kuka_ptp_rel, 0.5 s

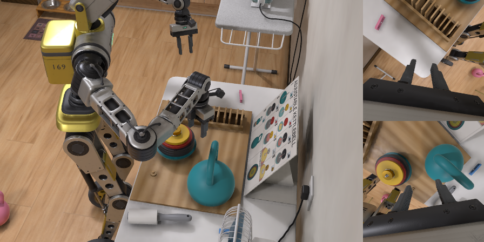R joints 69 55 -68 113 -99 99 17, 405 -231 987, 0 1 -100, 62 -78 -1, 56. L joints 52 79 -62 113 96 -68 -48, 384 297 941, 9 -36 -93, -97 -23 0, 36. Torso joints 457. Base. Camera 307 -1465 2204, 2 72 -69, 100 -3 0

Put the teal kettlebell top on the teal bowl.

R: PTP_REL {A1 1.18, A2 3.59, A3 -0.08, A4 -13.23, A5 -0.11, A6 -1.90, A7 -48.50}
